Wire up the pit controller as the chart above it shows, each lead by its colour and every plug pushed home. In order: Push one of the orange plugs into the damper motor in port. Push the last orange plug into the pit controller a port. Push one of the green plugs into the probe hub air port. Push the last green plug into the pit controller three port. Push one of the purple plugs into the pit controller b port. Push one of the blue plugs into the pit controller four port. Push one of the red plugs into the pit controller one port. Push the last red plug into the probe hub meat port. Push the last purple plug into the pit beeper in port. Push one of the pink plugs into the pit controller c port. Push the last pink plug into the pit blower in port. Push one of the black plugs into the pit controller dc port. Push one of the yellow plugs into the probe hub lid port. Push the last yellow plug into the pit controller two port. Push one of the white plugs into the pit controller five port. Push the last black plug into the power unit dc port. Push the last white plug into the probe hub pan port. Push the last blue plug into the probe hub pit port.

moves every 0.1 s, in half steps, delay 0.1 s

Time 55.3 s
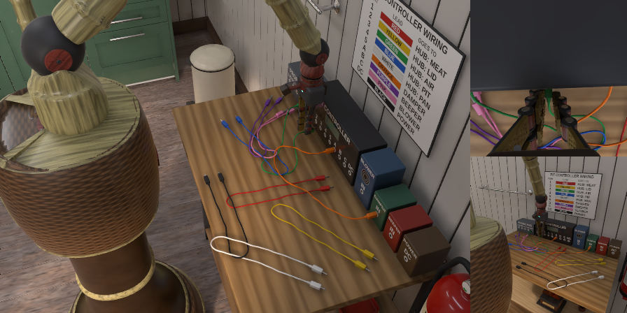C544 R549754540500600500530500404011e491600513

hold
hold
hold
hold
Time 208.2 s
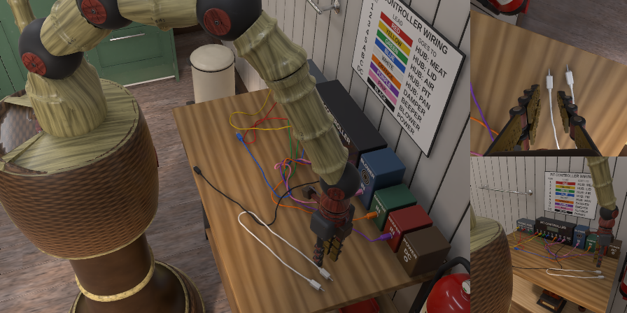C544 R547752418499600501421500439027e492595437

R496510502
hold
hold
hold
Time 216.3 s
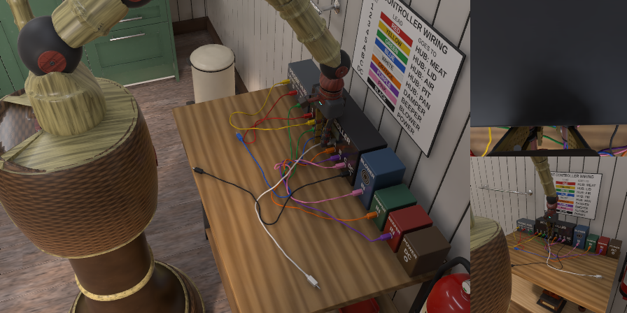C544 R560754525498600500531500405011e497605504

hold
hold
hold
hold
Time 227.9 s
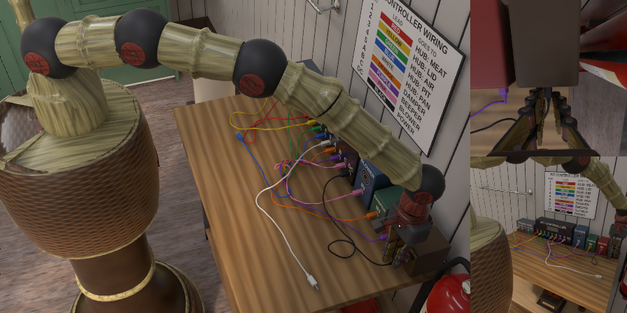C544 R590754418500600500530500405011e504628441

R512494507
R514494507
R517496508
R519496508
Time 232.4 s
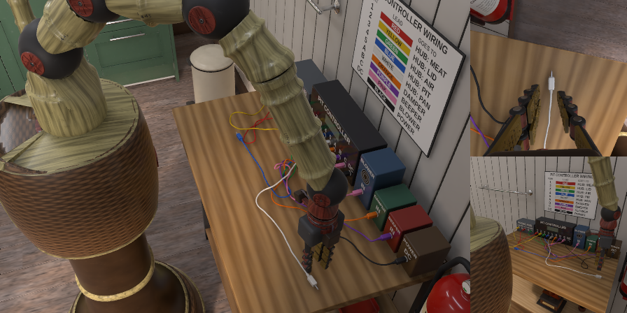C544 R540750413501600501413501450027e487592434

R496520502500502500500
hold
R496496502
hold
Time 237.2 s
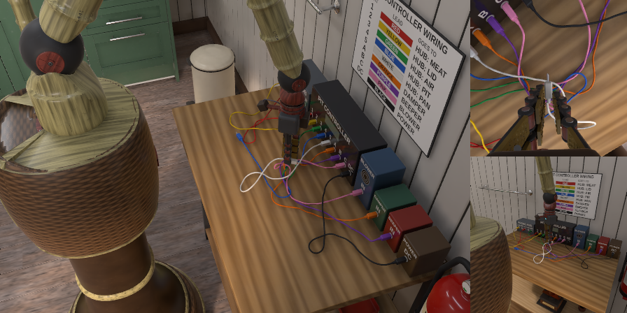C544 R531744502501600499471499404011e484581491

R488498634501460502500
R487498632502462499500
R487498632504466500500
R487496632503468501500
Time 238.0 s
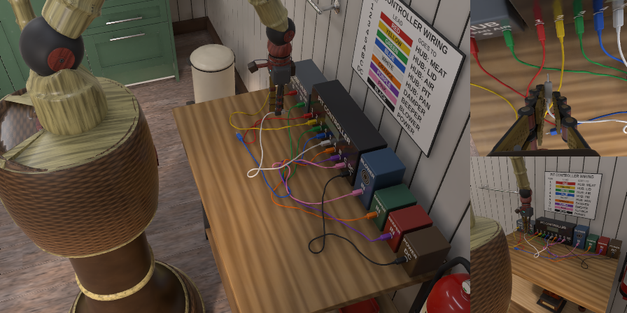C544 R526744556500600499519499402011e477588523

R524522602503486501500
R539532568503492501500
R545534539
R538526515
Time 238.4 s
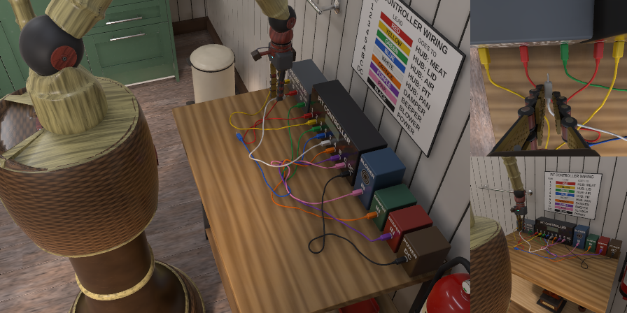C544 R530749577499600499529499404011e477599534

R527516505
R511506499
hold
R499496498
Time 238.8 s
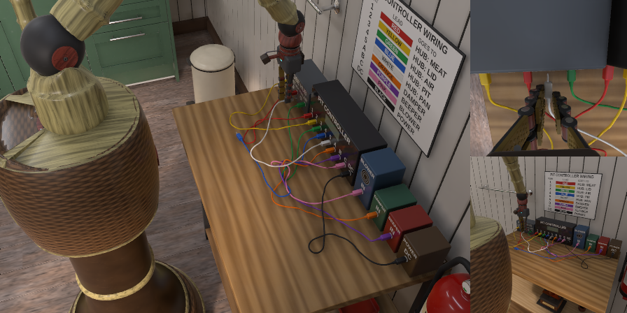C544 R536754579500600500530500404011e480606535

hold
hold
hold
hold
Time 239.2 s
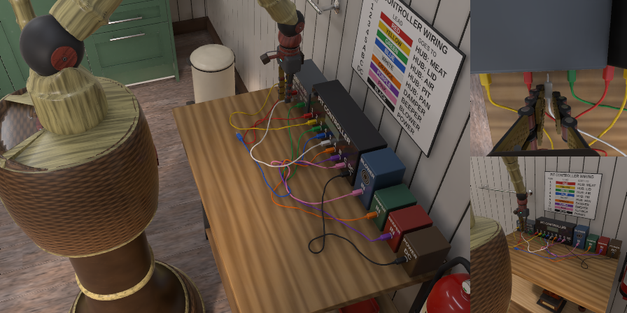C544 R536754579500600500530500404011e480607535

R499496494
hold
hold
hold
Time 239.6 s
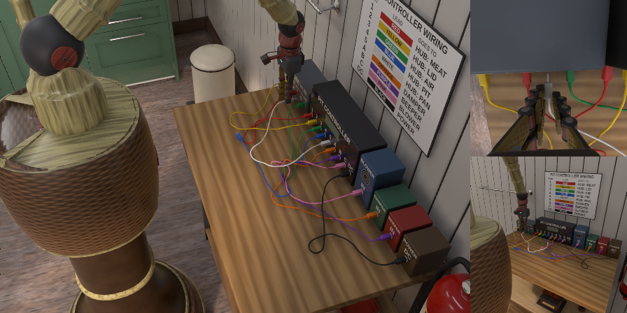C544 R536754579500600500529500404011e480606535

R501496497
R506496499502498499500
R509496500
R511496499500498500500
R511494499500498500500
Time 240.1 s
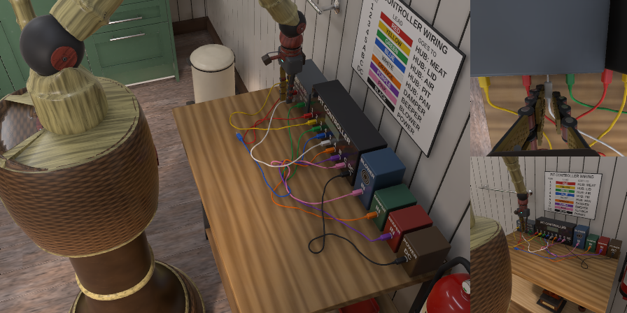C544 R537754579500600500530500405011e480607535

R512494501
R510494502
R509496500
R512496501
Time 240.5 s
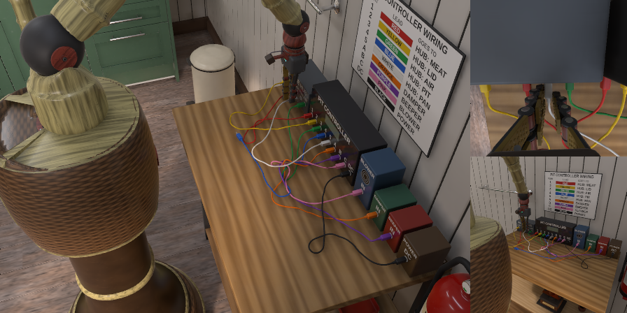C544 R540754580500600500531500405011e481608535

R514494502
R514494502
R514494502
R517494503
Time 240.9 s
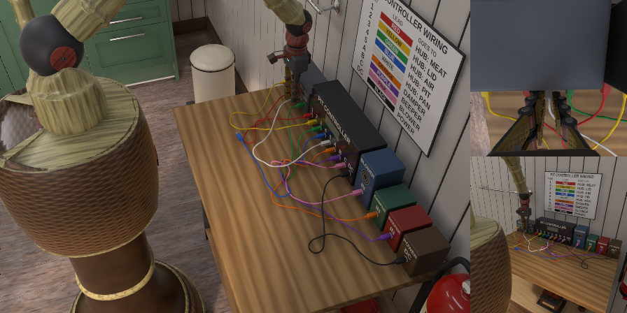C544 R541754580499600500531500405011e482610535

R520496504
R522496505
R520496504
R525494506
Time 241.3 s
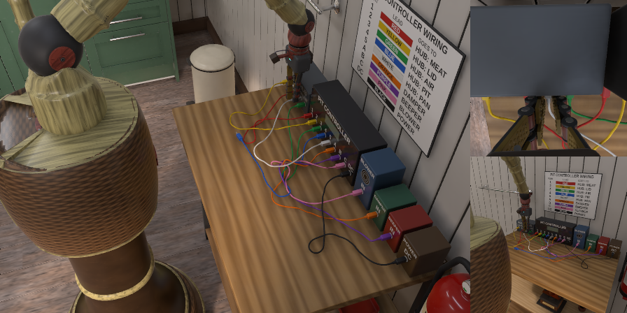C544 R543754581498600500531500405011e483612535

R499496498501500497500
hold
hold
hold
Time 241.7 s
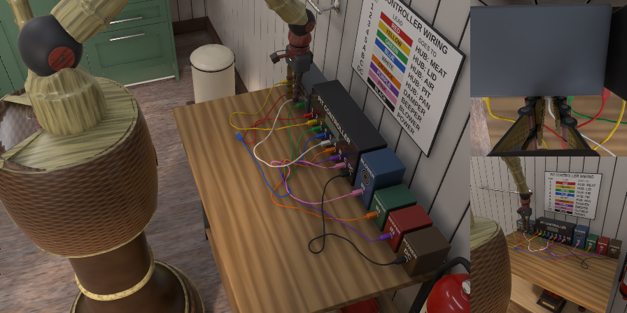C544 R543754581498600500531500405011e483612535

hold
hold
R498494496500500496500
R496494495
hold
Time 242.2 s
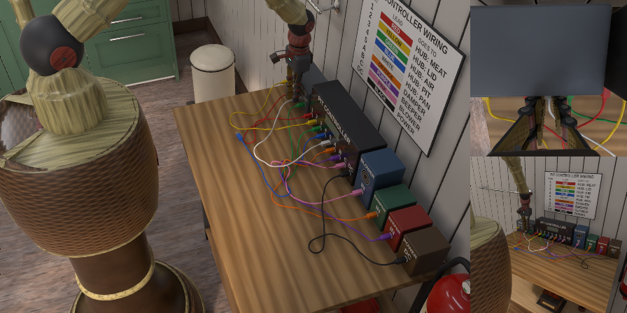C544 R543754581499600500532500405011e483611535

hold
hold
R496492495502502499514
R496492495502502499510
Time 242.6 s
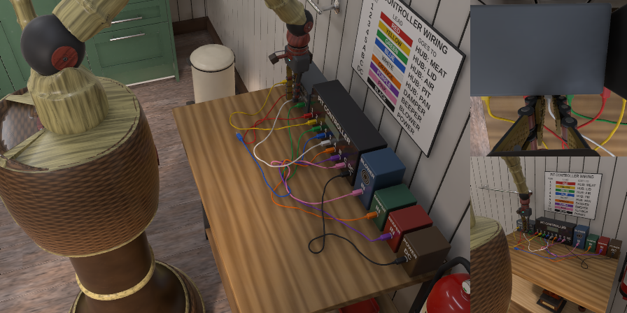C544 R542754581500600500532500405011e482610535

R496492495500500500500
hold
hold
hold
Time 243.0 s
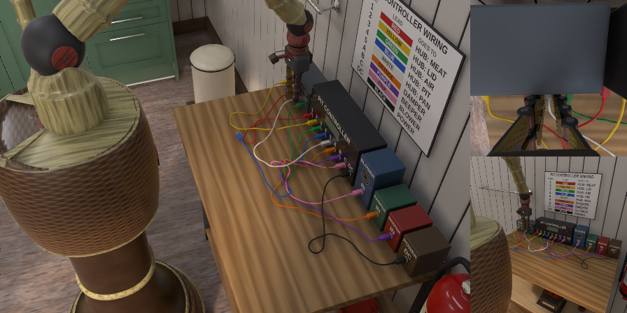C544 R542754580500600500532500405015e482610535

hold
hold
R496488495
R488470493
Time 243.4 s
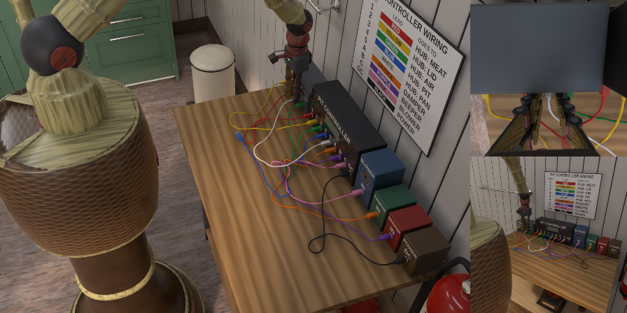C544 R542754580500600500531500405021e482610535

R470454479500498500506
R445450459500492500500
R428460441500474500500
R423474435500450500500
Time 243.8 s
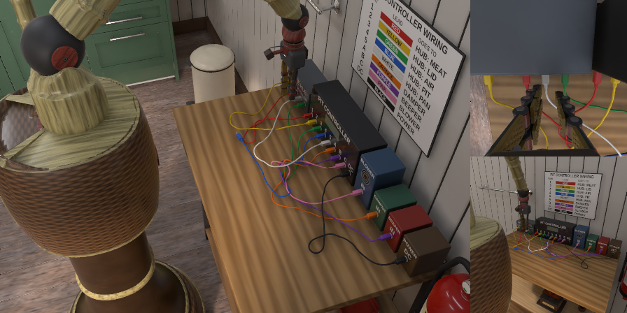C544 R537747577500600500533500406021e479600533

R427488435498432501500
R436496440499424503500
R444498447499422503500
R447498450498422501500
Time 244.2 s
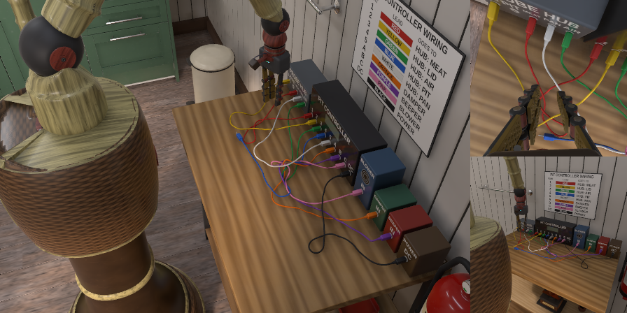C544 R522744564501600500569500427027e474588528

R446496452498424501500
R446496452500424500500
R446498451501424502500
R444500447498424501500
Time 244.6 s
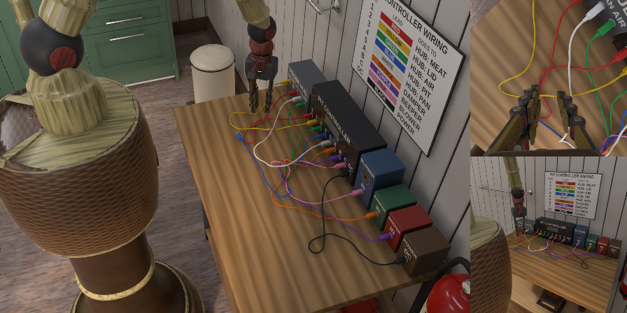C544 R512744555501600500596499473027e471583524

R444504447498428501500
R441514446498432501500
R449528453500446500500
R465540468500464500500
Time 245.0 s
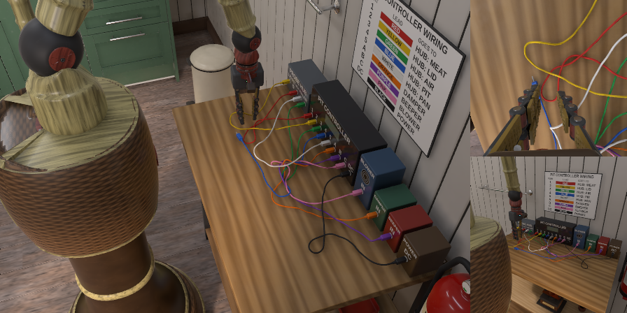C544 R501746545500600500597500523027e468580521

R481542483500482500500
R492534493
R498520496
R498506496500500500500
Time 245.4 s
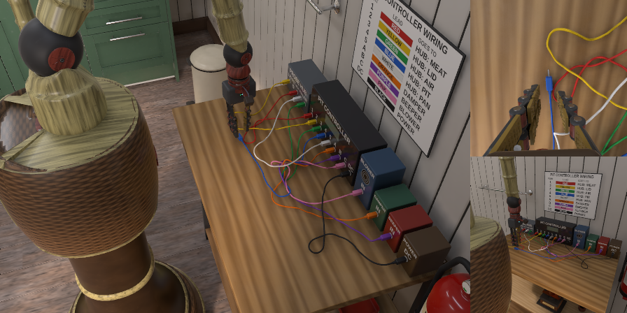C544 R496754540500600500592500539027e470585522

hold
hold
hold
hold
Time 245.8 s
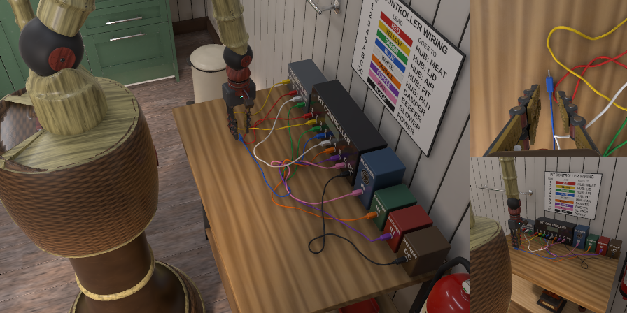C544 R496755540500600500592500539027e471586522

R498498501
hold
hold
hold
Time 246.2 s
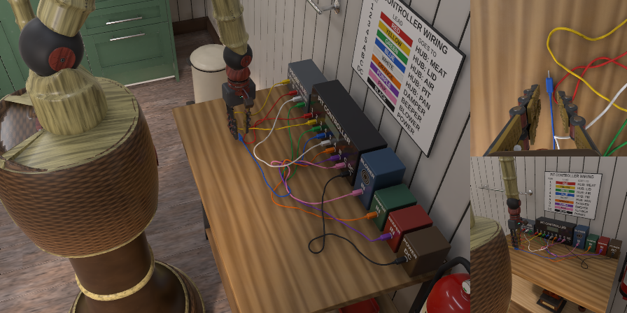C544 R496756541500600500592500539027e471586522

R499496498500500500490
hold
hold
hold
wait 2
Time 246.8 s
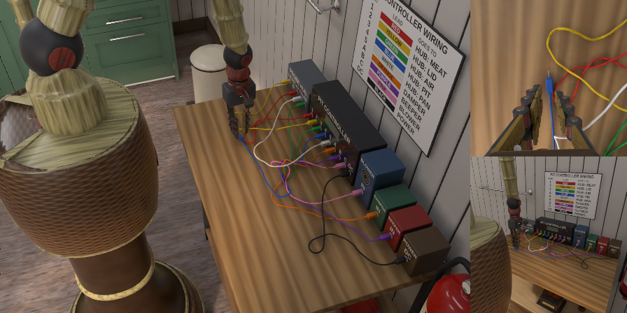C544 R496755541500600500592500539018e470586522

hold
R496498502
R494500507
R494500510
R495500509500498500500
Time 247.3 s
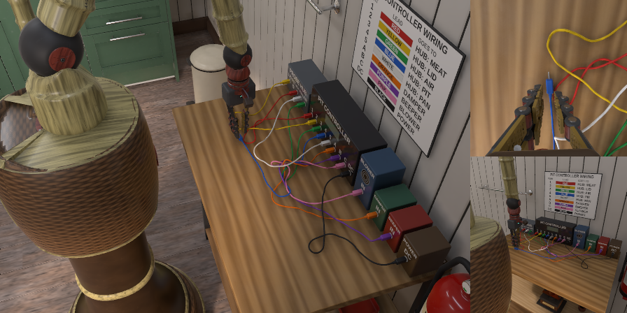C544 R496756541500600500592500539017e470586523

R494500507
R494502507
R494504507
R494504507502498499500
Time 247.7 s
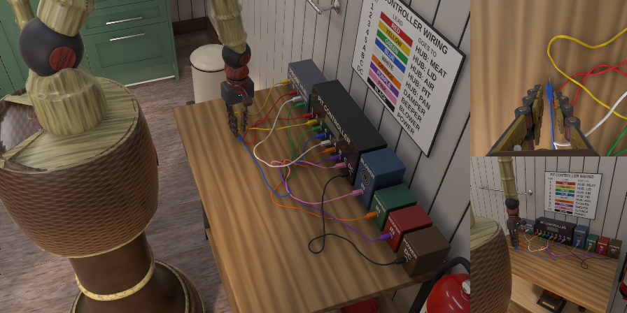C544 R495757544500600499592500540017e470587525

R494504507
R494504507500498500500
R496504506
R498506505
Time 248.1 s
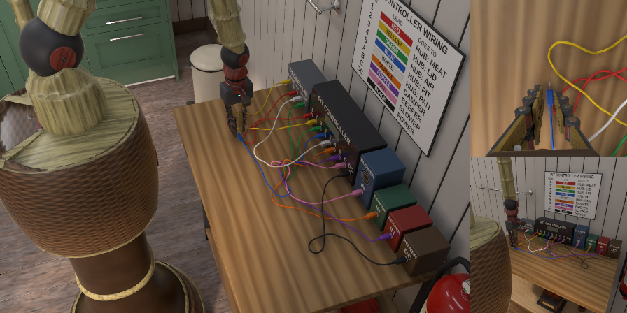C544 R494758545500600500591500541017e469589526

R498508501
R497510499
R498508496
R499508498
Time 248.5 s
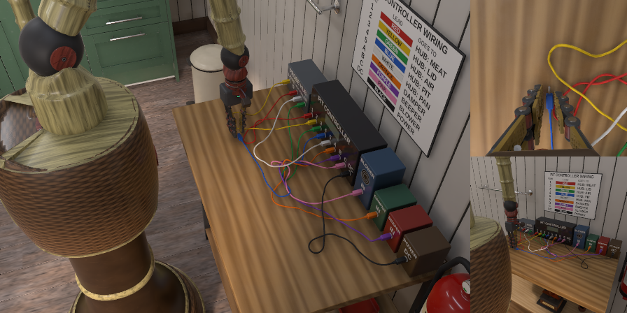C544 R494760546500600499591500541017e470591527

R498508496
R501504493
R503498488
R505496487
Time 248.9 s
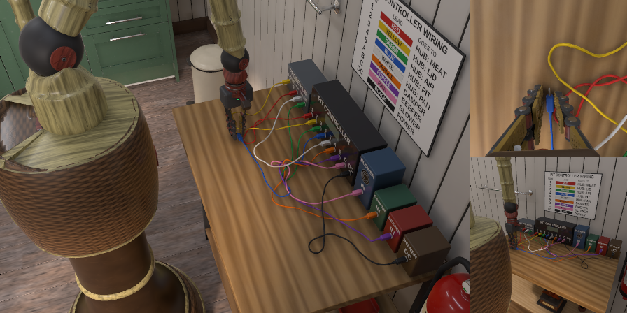C544 R494762546500600499591500541017e470593528

R502496486
R502498486
R503496488
R505498487
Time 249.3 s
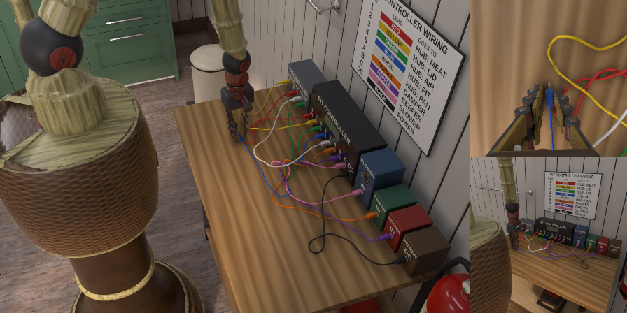C544 R495762544500600500591500541017e471592526

R505498487
R504498485
R503498488
hold
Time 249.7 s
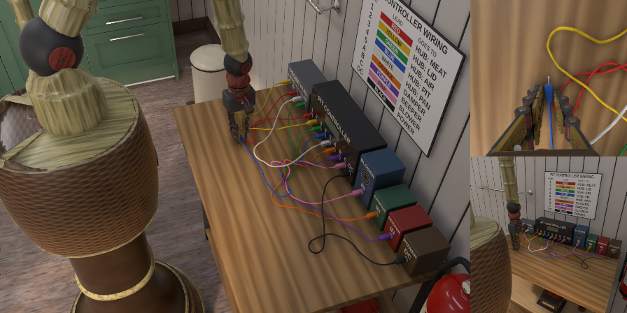C544 R496763541500600500591500541017e473593524

hold
R499496498500498500482
hold
hold
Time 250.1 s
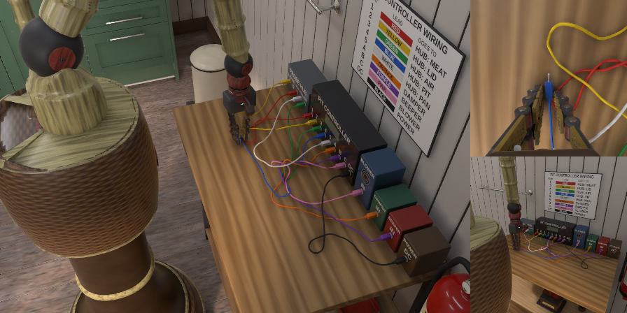C544 R496763541500600500591500541017e473593524

hold
hold
hold
hold
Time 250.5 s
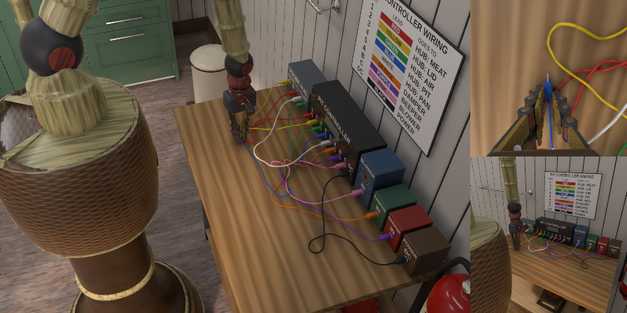C544 R497763541500600500591500542012e473593524

hold
hold
hold
R498476496
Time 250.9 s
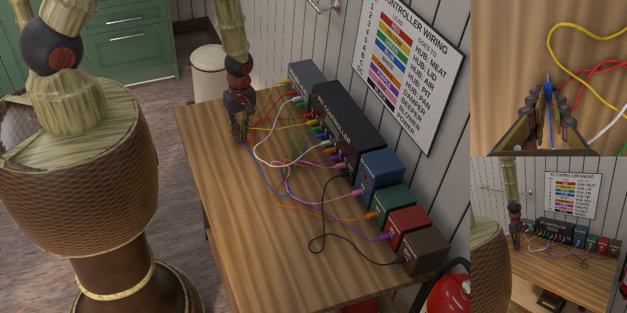C544 R497763541500600500591500542011e473593524

R500452500502504499500
R507424514502520499500
R513414532500538500500
R525428557498558501500
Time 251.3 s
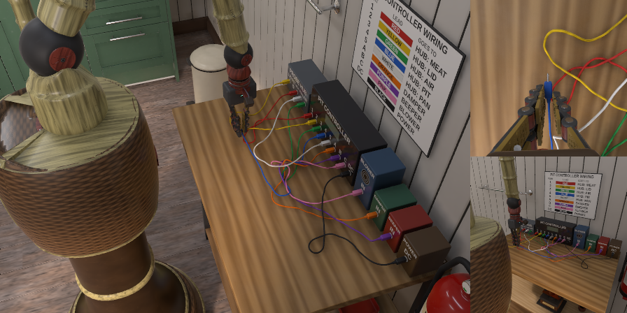C544 R497753542501600501594499534011e470586522

R533452575499572503500
R539478583501578502500
R538490581502578499500
R532496573502578499500
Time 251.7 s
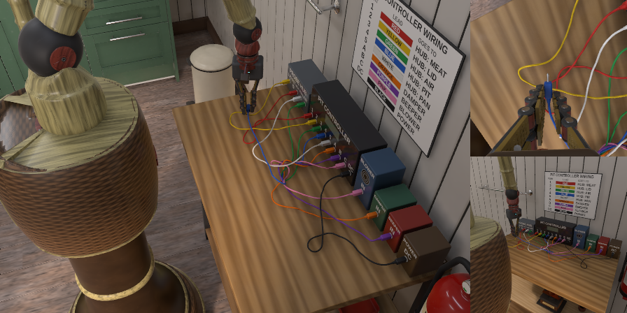C544 R504744557500600499599500486011e467581526

R532494571502580499500
R532494571502578499500
R533496571502576499500
R533500564502566499500
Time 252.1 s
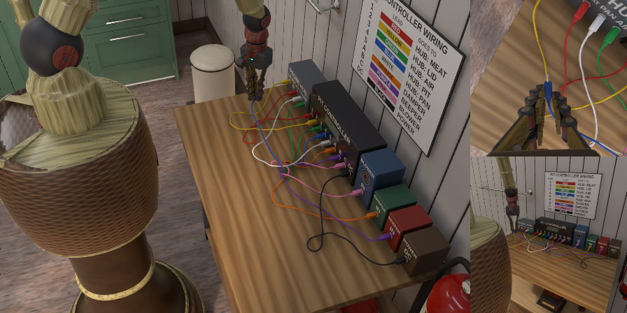C544 R511744572500600499577500437011e467586533

R529500557502554499500
R522500543502540499500
R519498531502530499500
R512500521502520499500
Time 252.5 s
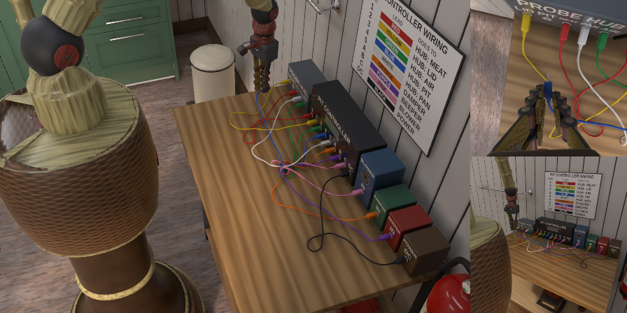C544 R516745584500600499550500414011e469593538

R509498514502514499500
hold
R500496500
hold
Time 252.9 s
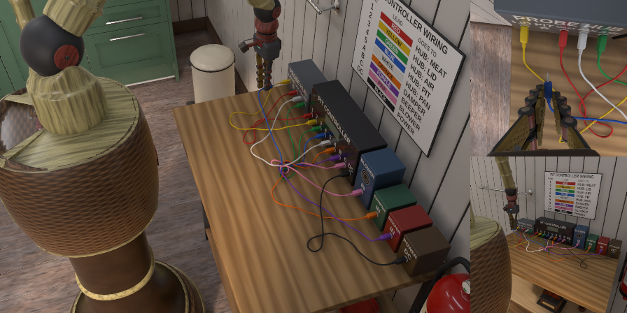C544 R518746586500600500543500410011e469595539

hold
R500498500500502500500
R504500503500504500500
R507500506500504500500
R507500506502504499500
R507500506502506499500
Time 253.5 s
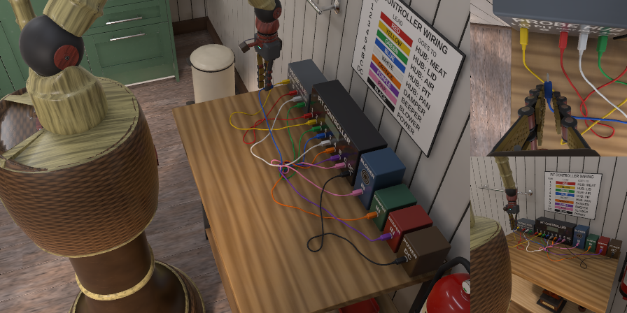C544 R519746587500600500541500409011e470596540

R505500506500506500500
R507498506500506500500
R507500506500506500500
R508500507502506499500
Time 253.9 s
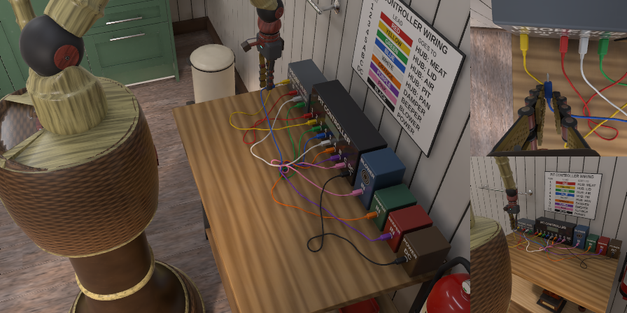C544 R520747589500600500538500408011e470598541

R506500508502506499500
R505500506
R506500504500506500500
R507500506500506500500
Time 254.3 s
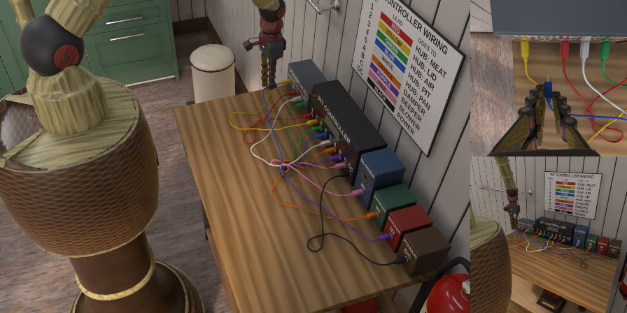C544 R522748591500600500534500406011e471600541

R508498507500506500500
R507500506
R506502504502502499500
R508502503502502499500
